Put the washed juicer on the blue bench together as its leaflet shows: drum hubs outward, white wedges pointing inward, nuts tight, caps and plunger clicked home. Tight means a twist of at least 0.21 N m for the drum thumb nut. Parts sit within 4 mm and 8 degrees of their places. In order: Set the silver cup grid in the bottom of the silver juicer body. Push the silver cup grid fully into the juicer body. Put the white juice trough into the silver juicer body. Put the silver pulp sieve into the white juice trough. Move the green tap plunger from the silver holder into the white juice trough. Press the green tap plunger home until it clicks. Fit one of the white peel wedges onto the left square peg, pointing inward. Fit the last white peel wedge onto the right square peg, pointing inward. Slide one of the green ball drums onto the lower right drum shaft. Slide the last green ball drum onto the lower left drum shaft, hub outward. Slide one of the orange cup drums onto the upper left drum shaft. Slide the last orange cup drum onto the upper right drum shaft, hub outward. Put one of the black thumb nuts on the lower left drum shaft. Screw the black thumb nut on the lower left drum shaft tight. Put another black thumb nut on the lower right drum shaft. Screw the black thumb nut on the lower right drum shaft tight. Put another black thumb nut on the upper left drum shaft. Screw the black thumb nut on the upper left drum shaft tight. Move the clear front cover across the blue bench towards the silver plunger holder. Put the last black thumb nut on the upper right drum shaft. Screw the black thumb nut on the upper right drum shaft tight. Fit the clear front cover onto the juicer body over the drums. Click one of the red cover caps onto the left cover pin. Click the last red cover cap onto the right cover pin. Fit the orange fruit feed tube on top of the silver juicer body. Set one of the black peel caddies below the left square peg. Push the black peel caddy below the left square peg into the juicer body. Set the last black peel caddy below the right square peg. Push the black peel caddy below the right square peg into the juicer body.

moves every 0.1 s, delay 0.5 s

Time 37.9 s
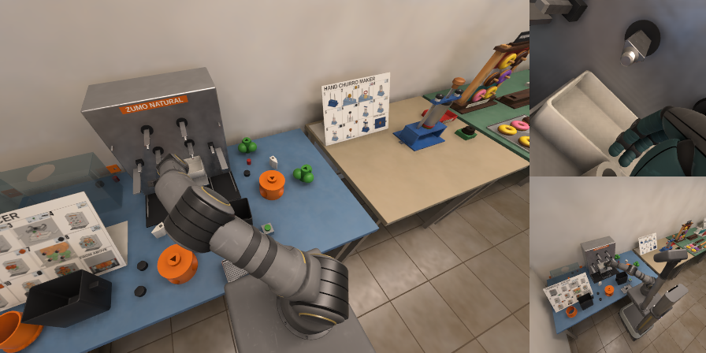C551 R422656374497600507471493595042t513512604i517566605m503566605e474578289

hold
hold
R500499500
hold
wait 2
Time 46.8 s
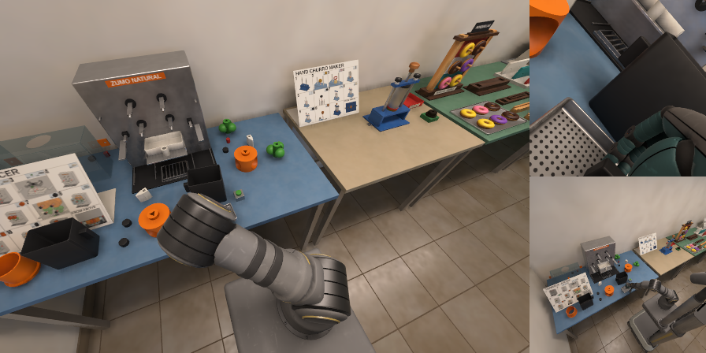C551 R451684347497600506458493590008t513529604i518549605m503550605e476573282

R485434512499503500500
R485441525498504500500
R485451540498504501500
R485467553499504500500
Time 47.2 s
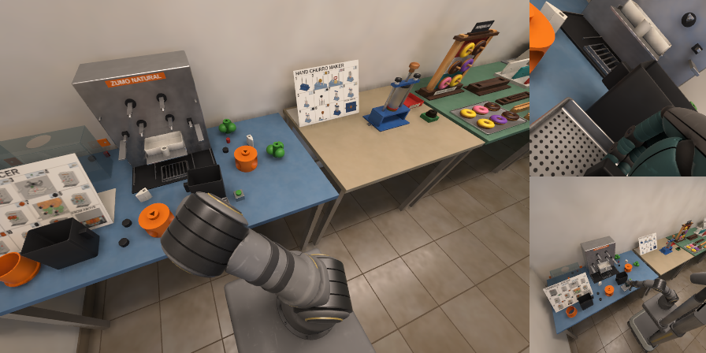C551 R449671347497600507458492591008t513529604i518549605m503550605e482566277

R485481558500503500500
R489492544
hold
hold
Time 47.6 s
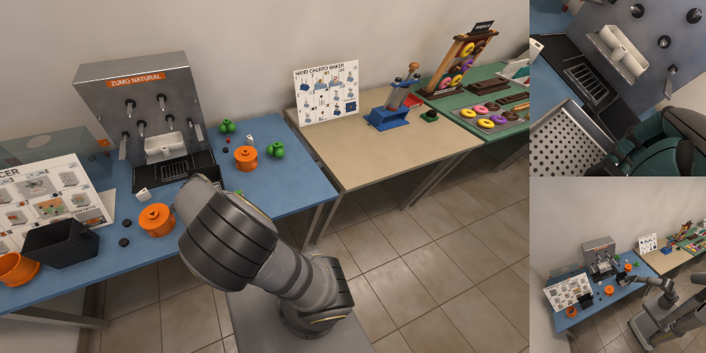C551 R443650352497600506462493592008t513529604i518549605m503550605e491559272

hold
hold
R501499501
B503502500
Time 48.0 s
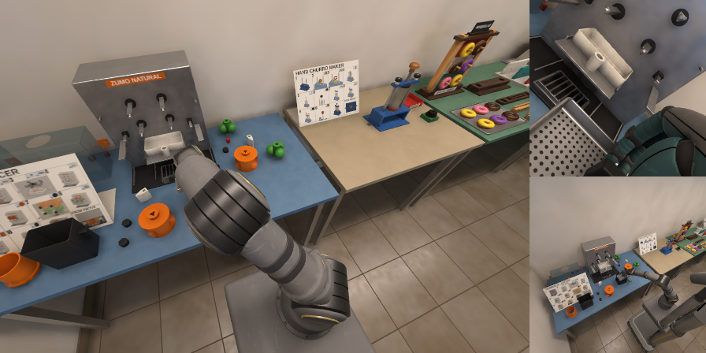C551 R439644368498600505465494593008t513529604i518549605m503550605e489561282

B511507500
B522513501
B533520501
B542526501
B548530501
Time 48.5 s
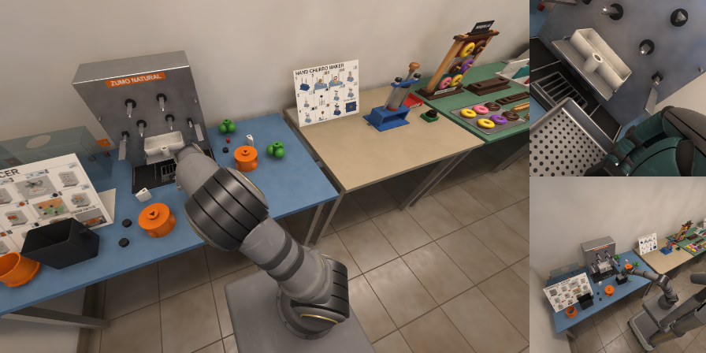C551 R438644369498600506465494593008t513529604i518549605m503550605e488562284

B552532501
B553532501
B551531501
Rt501512496m500495498 B546528501
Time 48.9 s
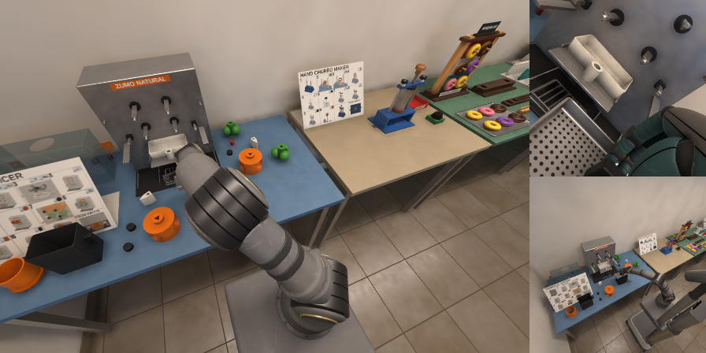C551 R438643370497600506465493593008t513529604i518549605m503550605e487562285

B539524501
B530518500
B519511500
B507505500
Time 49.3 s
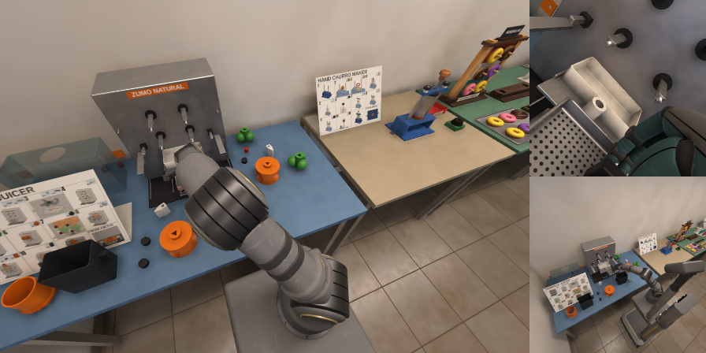C551 R438644369497600506465494593008t513529604i518549605m503550605e488562284

hold
hold
hold
hold
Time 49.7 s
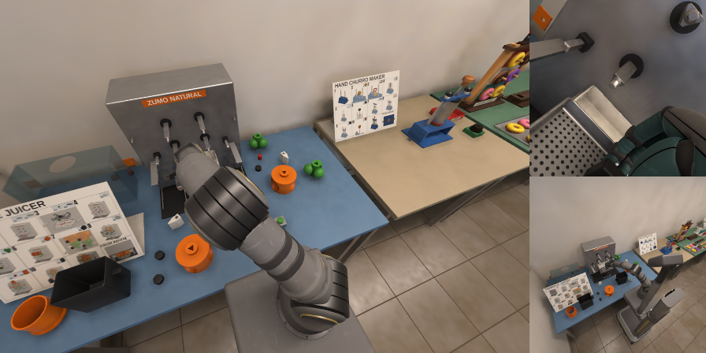C551 R439644369498600506465494593007t513529604i518549605m503549605e489562284

hold
R501499503
R499500517
R496501532501501500500
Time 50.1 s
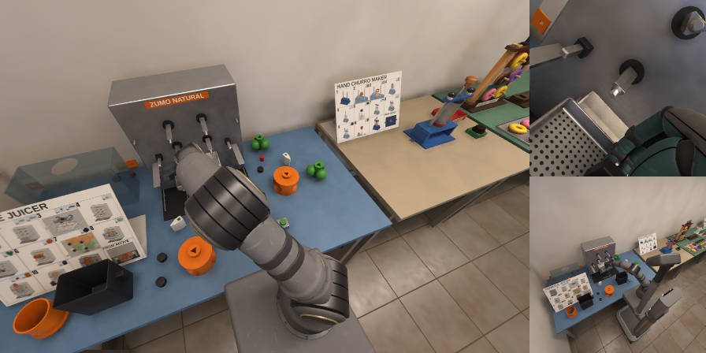C551 R438643369497600506465494593007t513529604i518549605m503549605e488562284

R494502543501501499500
R492503545
R491504543
R491504539
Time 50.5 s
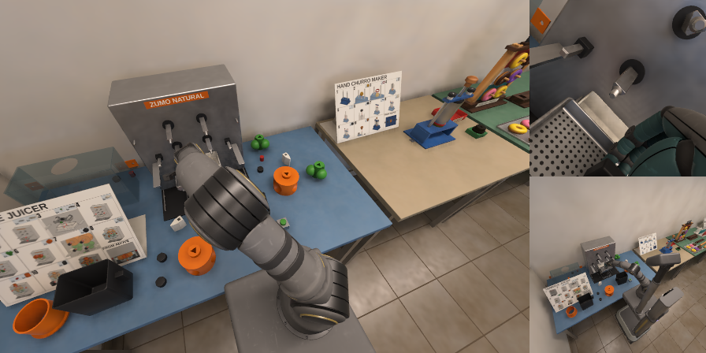C551 R438644370497600506465494593007t513529604i518549605m503549605e488562284

R493505531
R496505523500500501500
R499504514
hold
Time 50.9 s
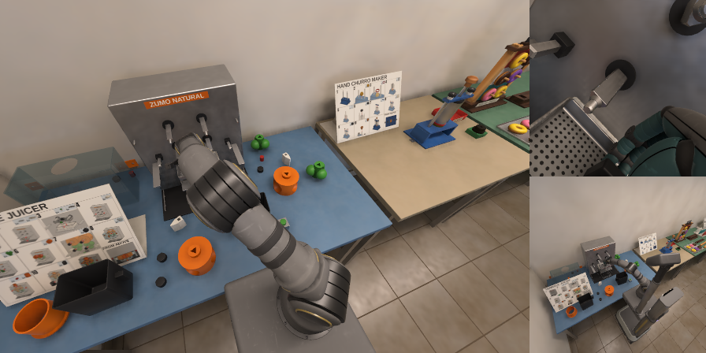C551 R436645383499600506465493594007t513529604i518549605m503549605e485568292

hold
hold
hold
R499499502497500496500
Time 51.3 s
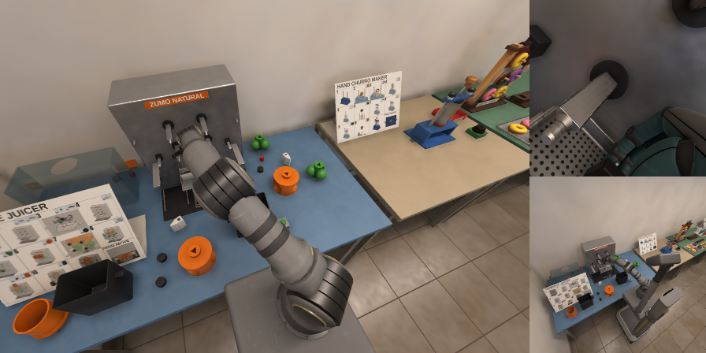C551 R433647392499600506465494594007t513529604i518549605m503549605e483575301

R498500503493500493500
R498503503493500492500
R499506502494500494500
R499505500t500512496i499493498
R499504500
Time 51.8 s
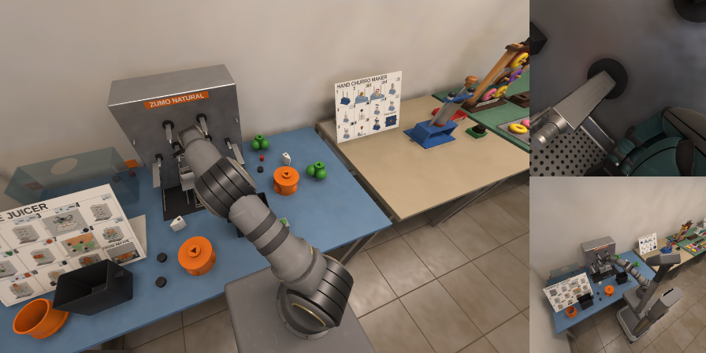C551 R433647394498600506466494594007t513529604i518549605m503549605e483576303

R498501501
R497501502501500501500
R498503501503500504500
R500506500506500506500
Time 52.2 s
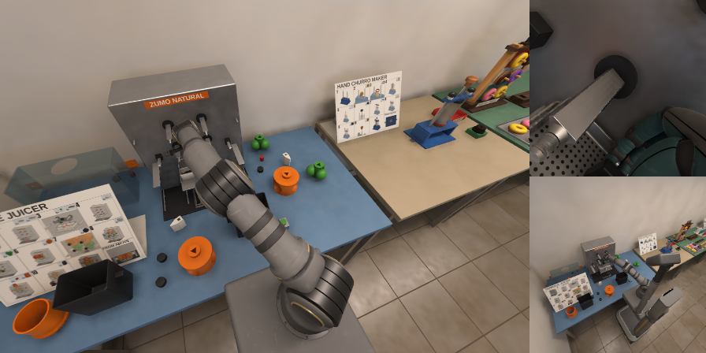C551 R432649394506600499465503594007t513529604i518549605m503549605e482581306

R502510499506500507500
R504513498505500506500
R504513498
R503511499
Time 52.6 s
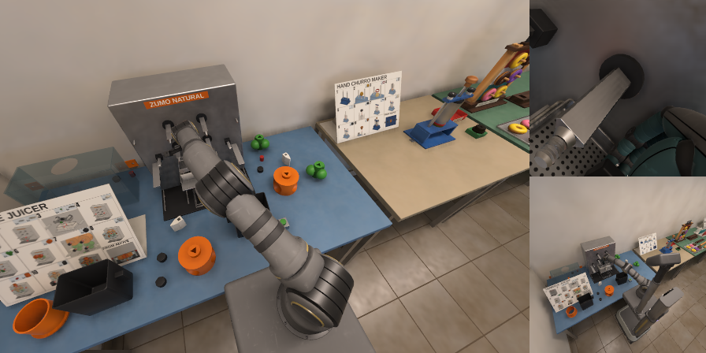C551 R432649394506600499466503594007t512529604i517549605m503549605e481583307

R502508500
R502505500
R501503500
hold
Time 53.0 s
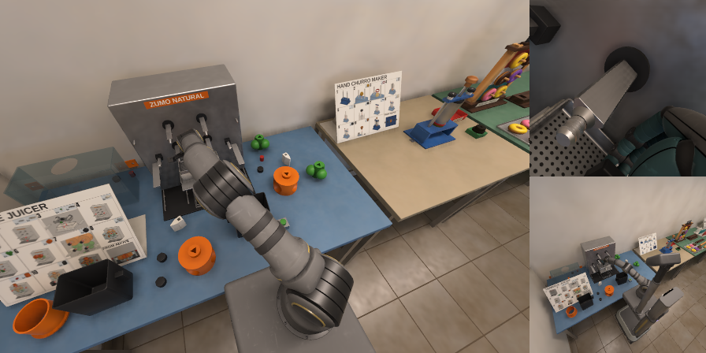C551 R432653394499600505466495594007t512529604i517549605m503549605e481580305

hold
hold
hold
Rt501510497i500495498m501497498
